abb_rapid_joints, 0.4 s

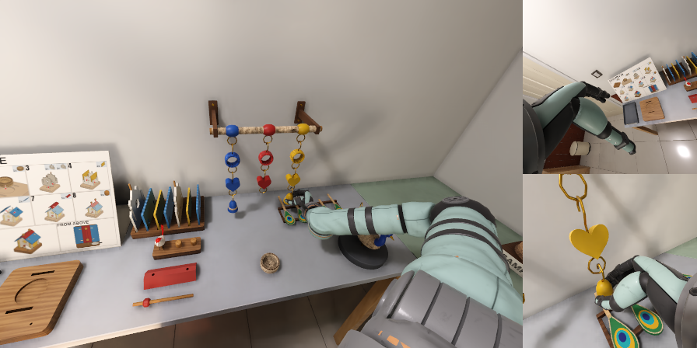R joints -4 84 -28 107 144 59 -13, 454 -548 89, 85 11 -52, 20 -97 11, 24, tips 13 19 104, 17 54 105, 4 57 106. L joints 146 72 -76 86 157 -135 99, 392 199 635, 0 0 -100, -100 0 0, 81, tips 13 10 103, 18 -89 104, 3 -89 105. Torso joints 258. Base. Head -41 31. Camera 118 -61 601, 58 -57 -58, -66 -75 7
T_ROB_R: MoveAbsJ [-4.1,84.1,-27.6,107.1,144.0,58.5,-13.3], vmax, fine, tool0;
T_ROB_R: g_MoveTo 23.5;
T_ROB_R: Set_thumb [13.0,19.5,104.2];
T_ROB_R: Set_index [17.4,54.2,105.0];
T_ROB_R: Set_middle [3.8,57.0,105.8];
T_ROB_L: MoveAbsJ [145.8,72.1,-75.9,86.1,156.7,-135.2,99.5], vmax, fine, tool0;
T_ROB_L: g_MoveTo 80.6;
T_ROB_L: Set_thumb [12.7,10.3,103.3];
T_ROB_L: Set_index [17.8,-89.0,104.3];
T_ROB_L: Set_middle [3.4,-89.5,105.3];
Set_torso [257.8];
Set_base [0.0,0.0,0.0];
Set_head [-41.3,30.9];

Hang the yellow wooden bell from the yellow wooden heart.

T_ROB_R: MoveAbsJ [-0.4,87.1,-30.4,106.3,157.6,53.8,-17.9], vmax, fine, tool0;
T_ROB_R: g_MoveTo 8.9;
T_ROB_R: Set_thumb [13.2,29.9,102.2];
T_ROB_R: Set_index [17.0,48.3,103.8];
T_ROB_R: Set_middle [4.0,51.8,104.3];
T_ROB_L: MoveAbsJ [145.9,72.1,-75.9,86.2,156.8,-135.3,99.5], vmax, fine, tool0;
Set_head [-41.2,30.9];
